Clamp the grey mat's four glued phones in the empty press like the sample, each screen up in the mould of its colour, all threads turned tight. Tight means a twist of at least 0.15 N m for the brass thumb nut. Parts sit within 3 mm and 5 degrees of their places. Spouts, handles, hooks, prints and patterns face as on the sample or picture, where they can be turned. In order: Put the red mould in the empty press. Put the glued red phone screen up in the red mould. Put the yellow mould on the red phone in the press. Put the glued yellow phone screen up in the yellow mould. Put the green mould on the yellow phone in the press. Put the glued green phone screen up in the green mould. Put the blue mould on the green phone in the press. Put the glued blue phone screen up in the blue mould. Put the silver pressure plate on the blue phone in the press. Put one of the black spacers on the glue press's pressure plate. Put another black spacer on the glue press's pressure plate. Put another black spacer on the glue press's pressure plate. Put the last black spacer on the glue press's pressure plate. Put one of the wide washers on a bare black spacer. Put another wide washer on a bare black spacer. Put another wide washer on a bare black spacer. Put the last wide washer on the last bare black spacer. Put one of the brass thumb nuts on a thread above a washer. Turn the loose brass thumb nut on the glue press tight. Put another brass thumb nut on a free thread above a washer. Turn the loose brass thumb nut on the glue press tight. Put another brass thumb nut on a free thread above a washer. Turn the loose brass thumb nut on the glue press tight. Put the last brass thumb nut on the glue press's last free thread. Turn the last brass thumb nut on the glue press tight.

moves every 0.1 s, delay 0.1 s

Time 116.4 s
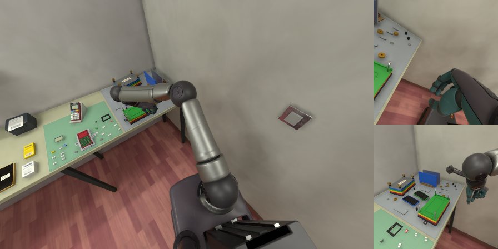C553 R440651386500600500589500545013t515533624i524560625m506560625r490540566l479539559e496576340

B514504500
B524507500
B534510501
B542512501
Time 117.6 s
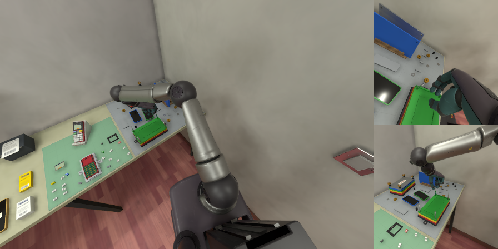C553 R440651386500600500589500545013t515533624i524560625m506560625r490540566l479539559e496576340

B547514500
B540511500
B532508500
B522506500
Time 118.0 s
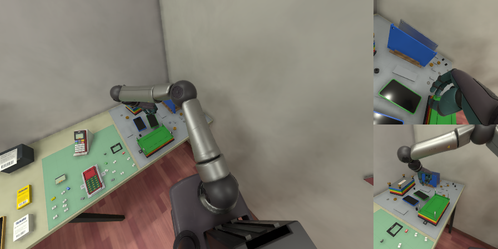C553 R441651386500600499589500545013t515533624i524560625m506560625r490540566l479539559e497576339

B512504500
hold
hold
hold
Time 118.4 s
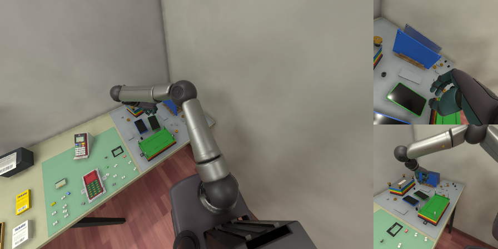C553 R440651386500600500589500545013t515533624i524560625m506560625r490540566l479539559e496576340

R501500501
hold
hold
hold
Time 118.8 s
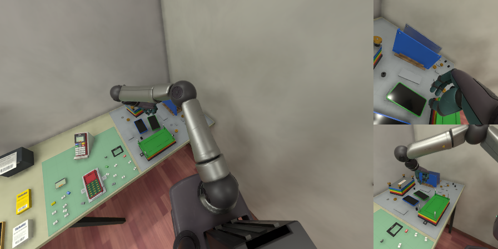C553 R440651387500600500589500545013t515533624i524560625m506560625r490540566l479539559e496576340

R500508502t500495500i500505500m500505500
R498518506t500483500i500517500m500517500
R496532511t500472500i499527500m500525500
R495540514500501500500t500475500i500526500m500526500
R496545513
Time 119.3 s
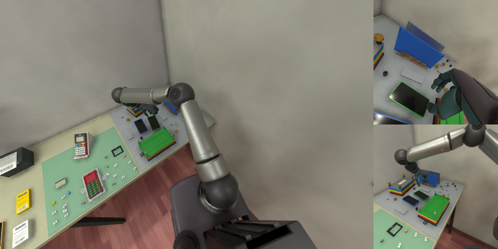C553 R439658389500600499589500545051t515513625i524580626m506579625r490540566l479539559e493583342

R497543511
R498535507m500502500
R500525503t500499500
R500514500
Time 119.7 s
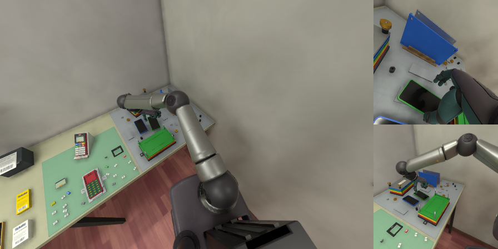C553 R438673393500600499590500544074t515503624i524591625m506591625r490540566l479539559e489592344

hold
hold
R502499499
hold
hold
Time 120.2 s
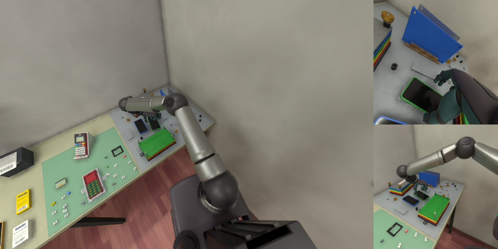C553 R438676393500600499590500544074t515502624i524591625m506591625r490540566l479539559e489593344

hold
hold
R501498499
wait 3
R501508499501500500500
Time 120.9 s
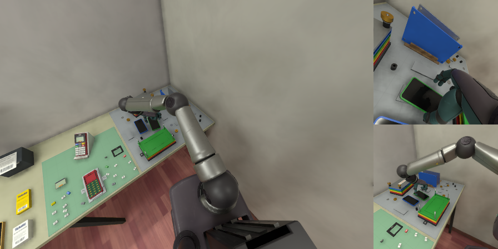C553 R438675393500600499590500544074t515502624i524591625m506591625r490540566l479539559e489592344

R501516499
R501520499
R501516499
R501510499
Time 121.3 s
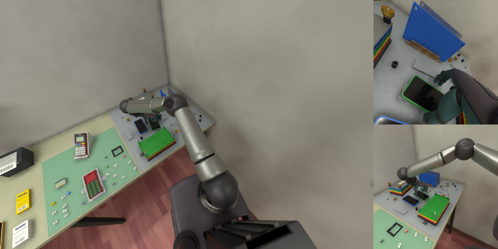C553 R437681393500600500590500544074t515502624i524591625m506591625r490540566l479539559e488596344

hold
hold
hold
Rt500505500i500494500m500495500
hold
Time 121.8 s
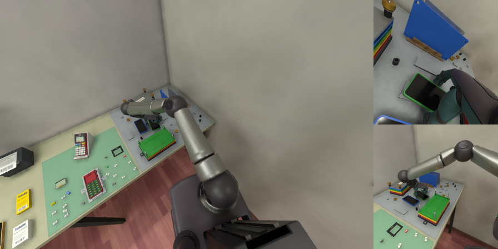C553 R437683393500600500590500544074t515502624i524591625m506591625r490540566l479539559e488596345

Rm500495500
Rt500504500i500494500m500495500
Rt500504500m500495500
Rt500499500i500499500m500495500
Rt501505500i499498500m500499500
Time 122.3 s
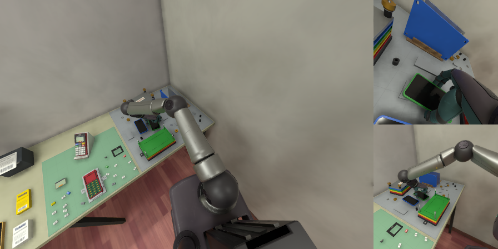C553 R437683393500600500590500544062t515507624i524584625m506584626r490540566l479539559e488596345

Rt501514500i499495500m500496499r500500498l500500498
Rt501522498i499491499m500493498r500500497
Rt501522498i499490499m500491498l501500497
R502498499i499488499m500489498r500500497
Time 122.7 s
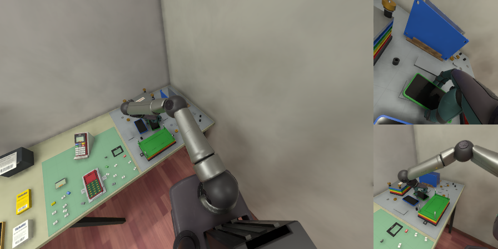C553 R437683393500600500590500544060t515509625i524584625m506584625r490540563l479539557e488596344

R501493499r500500497l501501498
R501484499500498500500l500500498
R501466499500490500500r500500497l500500498
R501449499500481500500
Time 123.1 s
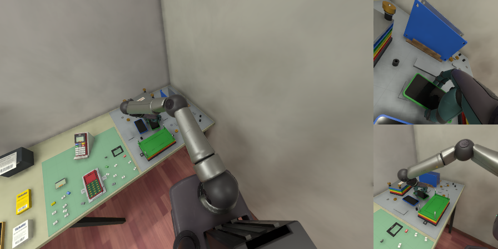C553 R437678393500600500588500548060t515509625i524583625m506584625r490540560l479540555e489593344

R502435497500470501500r500501497l500501498
R504431492500461501500
R509438477500454500500
R513450460500451500500r499501498l500501498
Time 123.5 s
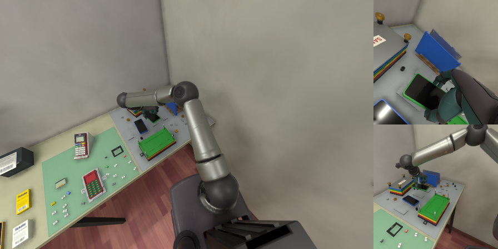C553 R438655390500600500560500580060t515509625i524583625m506584625r490541558l479540553e503572340

R518467443500451500500
R521481434500452500500
R522494430500454500500r500502499l500501499
R522504430499455500500e551472472
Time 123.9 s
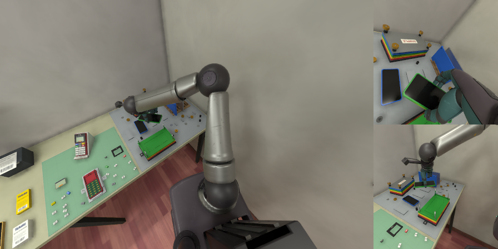C553 R444647369500600501504499600060t515509625i524583625m506584625r490542556l478541551e524554330

R521518436499454500500e546486482
R518531446499453500500e540500496
R512544465499460500500e526517515
R506551482499470501500e513530530
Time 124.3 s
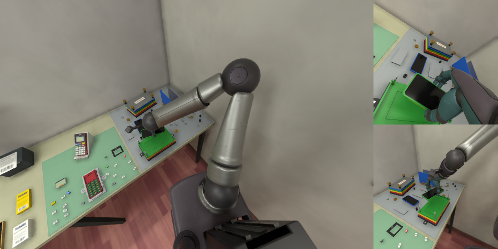C553 R450656350500600501451500587060t515509625i524583625m506584625r490543556l478542551e537552327

R502546493499483501500e503532532
R500534497e498526525
R501518498500498500500t500521497i500489499
hold
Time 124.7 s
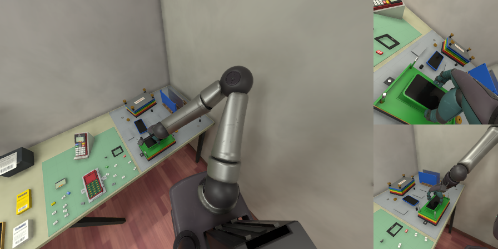C553 R450670348500600500438500579060t515509625i524583625m506584625r490543556l478542551e538561336

R501501499500500500500
hold
R500499500
hold
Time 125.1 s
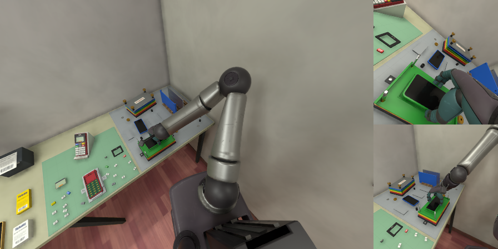C553 R450670348500600499438500579060t514509624i525583625m507584625r490543556l478542551e537562336

R500502500500501500500
R500505500
R500506500500502500500
R501505499
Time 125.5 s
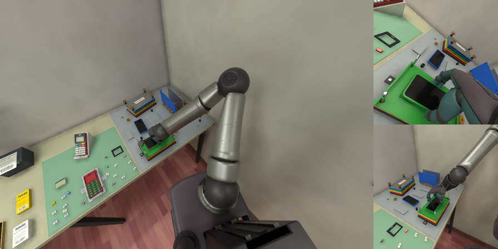C553 R450672349500600499439501579060t514509624i525583625m507584625r490543556l478542551e537563338

Rt502521498
hold
hold
Rt502516499i499492500m499492499
R501499500t500505500i500497500m500497500
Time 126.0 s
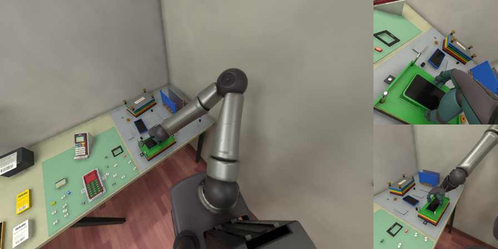C553 R450673349500600499440500580060t514509624i525583625m507584625r490543556l478542551e536564338

R501499500500500501500t500499500i500501500m500501500
Rt499497500i500503500m500503500
Rt500496500i500505500m500505500
R501498499t500493500i500508500m500508500r500498504l500498503
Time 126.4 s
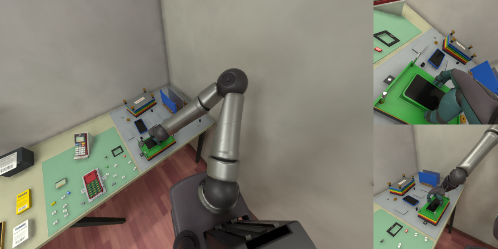C553 R450673349499600499440500580064t514506624i524585625m506586625r490543556l478542551e537564338

R501495499500500499500t501495500m500506500l500499503
R501489499t501498500i499503500m500503500r500498507l501498506
R500481499r500500504l501499503
R500476499r500500503l501498504e506482483
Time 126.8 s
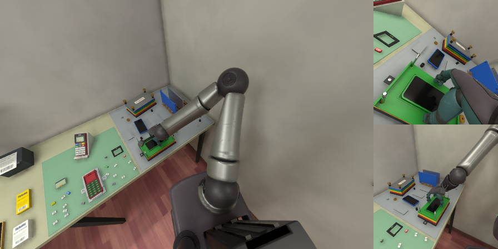C553 R450670349500600499440501580076t515501624i524592625m506592625r490541561l478540555e537561336

R501480499r500500502l501499503e506487487
Rr500500502
Rr500500502l500500502
Rr500500502
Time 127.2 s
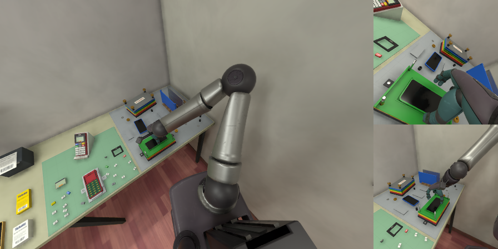C553 R450664349500600499440501580075t515502624i524592625m506592625r490541564l479539558e538557332

hold
R501499501t500506500i500494500m500494500r500499501
R502496512500506500500t500512500i500488500m500488500
R504493525500513500500t500512500i500488500m500488500
R507488543500522500500t500511500i500488500m500488500
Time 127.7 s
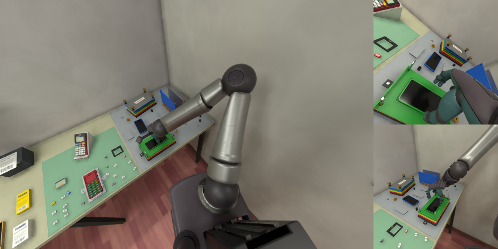C553 R450664351500600499443501582060t515509624i524584625m506584625r490540566l479539559e538557332

R509485557501530500500t500510500i500488500m500488500e493501502
R510483565501535500500t500509500i500488500m500488500e490505506
R511483567501537500500t500509500i500488500m500488500
R511482568500538500500t500510500i500489500m500489500
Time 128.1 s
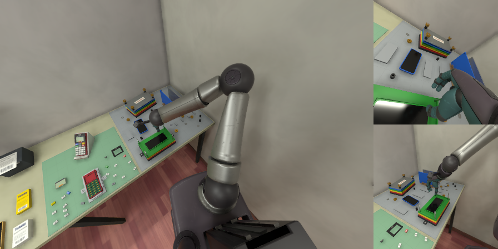C553 R453659371500600499476500597034t515521624i524569625m506570626r490540566l479539559e535558333

R511482568500539500500t500510500i500495500m500494500
R511482568501539500500t500501499m500498499
R510483568501539499500t500507498i499495499m500495498r500500499l500500499
R510483568501539499500t500501500i500498500m500498500r499500500l501500500
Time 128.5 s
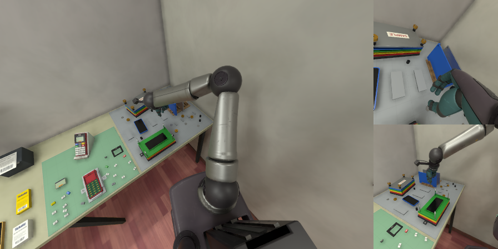C553 R457653396499600499523501597018t515529624i524562625m506562625r490540566l479539559e526564338

R510483567501538499500t501509498i499495499m500496499r500500499l500501499
R510484562501534500500t501514496i499494498m499494498r500500497l501501498
R509486557501531500500t500501500i501500500m499500500r500500501l500500501
R509492547501525500500t499496502i501503501m500503501
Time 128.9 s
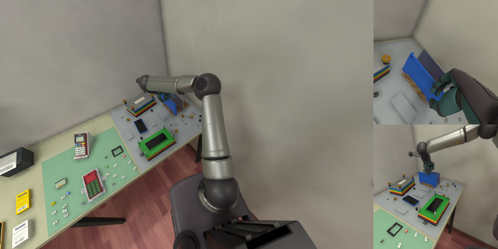C553 R460647419500600499563500577001t516540621i523556624m506556623r490540564l479540558e512576345

R507503532501518500500t499493503r500500502l500500502
R505509518501510500500
R503508508i500501500
R502503503
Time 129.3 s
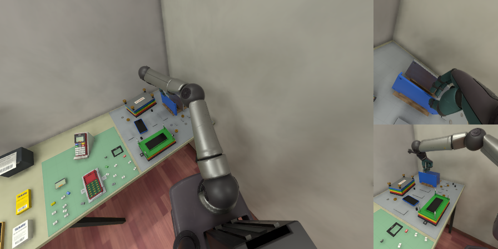C553 R462648430500600499578500563012t515533624i524560625m506560625r490540566l479539560e504586347

hold
hold
hold
R502505499
R502511499
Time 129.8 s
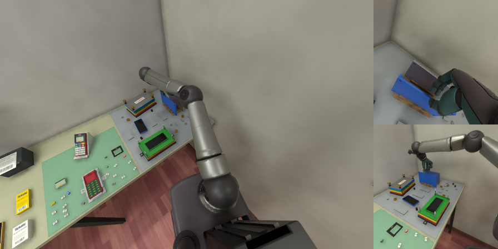C553 R462649431500600500578500562012t515533624i524560625m506560625r490540566l479539560e503586348

R502517499
R501519499
R501517499
R501514499
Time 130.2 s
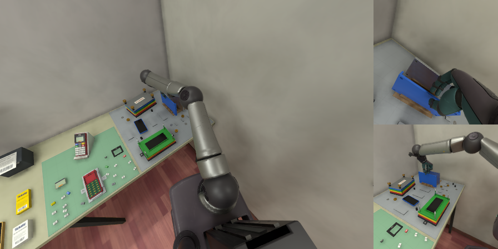C553 R462655431500600500578500562012t515533624i524560625m506560625r490540566l479539560e504589348

hold
R501503499
hold
hold
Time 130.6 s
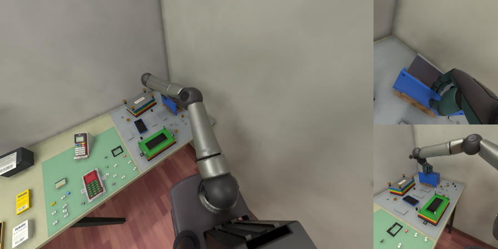C553 R462658431500600500578500562012t515533624i524560625m506560625r490540566l479539560e504590349

Rt500505500i500495500m500496500
hold
Ri500495500m500496500
Rt500504500i500495500m500496500
Rt500504500i500495500m500496500
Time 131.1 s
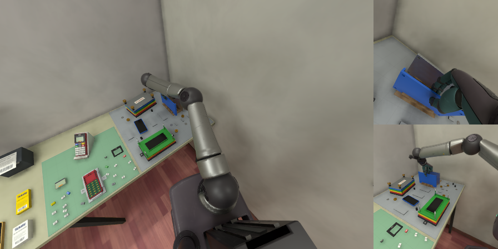C553 R462658431500600500578500562004t515537624i524556626m506556625r490540566l479539560e504590349

Rt500499500i500500499m500495500
Rt500505498i499497499m500499499
Rt501512496i498495498m500497498r500500498l500500498
Rt502519493i498492497m499495496r500500497
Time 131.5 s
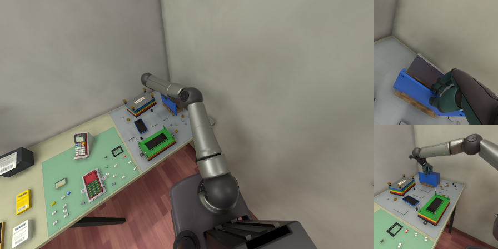C553 R462658431500600500578500562002t515537625i524554625m506554625r490540566l479539560e504590349

Rt502518493i498491496m499493496l501500497
R501496499i498490496r500500497
R501490499r500500497l501501498
R502475498l501500498
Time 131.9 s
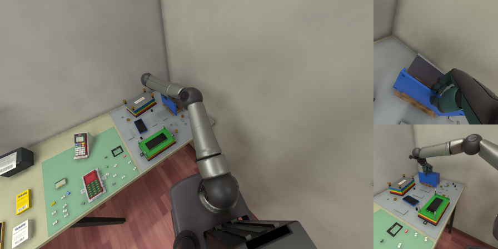C553 R462658431500600500578500562000t515539624i524554625m506554625r490540563l479539557e504589349

R504458496501500500500r500500497l500500498
R501446491507496499500
R493444486516488498500r500501497l500500498
R486448481524481497500
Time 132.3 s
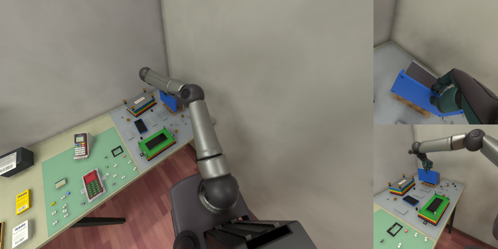C553 R462644429501600505576496564000t515539624i524553625m506554625r490540560l479540554e507578345

R482456479530477497500r500501498l500501498
R480463478533474497500e519453471
R478469478534473496500
R475473479534473496500r500501499l500501499
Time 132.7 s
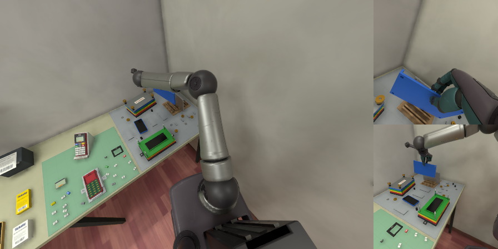C553 R455628424499591541555467576000t515539624i524553625m506554625r490541558l478541552e514560334

R471479479534473496500
R468484480535472496500
R465489481535472496500t502516494r499501499l500501499
R462493481535472497500e487515511
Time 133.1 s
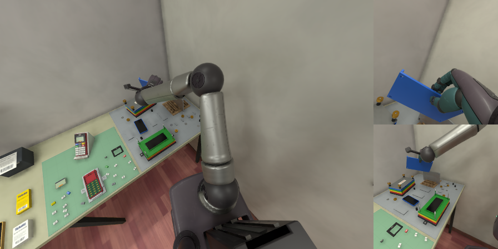C553 R444620419484567572527433569000t515540624i524554626m506555625r490542557l478541552e512556330

R459498482535472497500e484525519
R456502482535472497500
R454505483535472497500
R455506484533473497500
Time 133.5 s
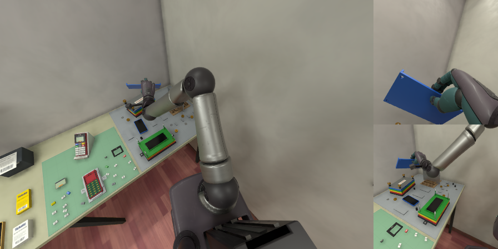C553 R428619413460535585505408540000t514540624i524554626m506555625r490542556l478542551e505565336

R463507486528478497500
R473505490521484498500
R486502494512491500500
hold
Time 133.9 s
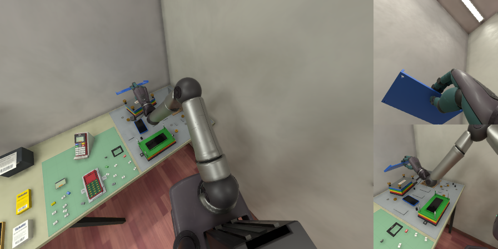C553 R415621409440511579495401510000t515540624i524554626m506555625r490542556l478542551e499575341

hold
R502499499501500500500i497490496m500491496r500501500
hold
R501499500 B498499500
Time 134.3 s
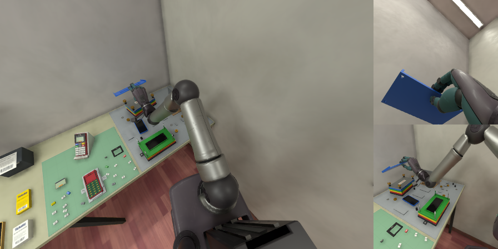C553 R414621409438509578495400507000t514540624i524554626m506555626r490543556l478542551e498576341

B492498500
B482495500
B471492500
Rt503515495m499490495 B461489500
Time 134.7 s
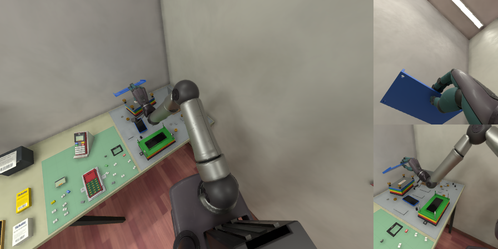C553 R414621408438509578495400507000t514540624i523554626m507555626r490543556l478542551e500576338

R503497498 B453486500
B446484500
B442483500
B439483500
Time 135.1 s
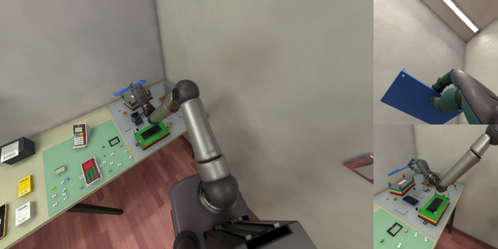C553 R414621408438509578495400507000t515539624i523554626m507555626r490543556l478542551e501576337

B437482500
B438482500
B440483500
B444484500
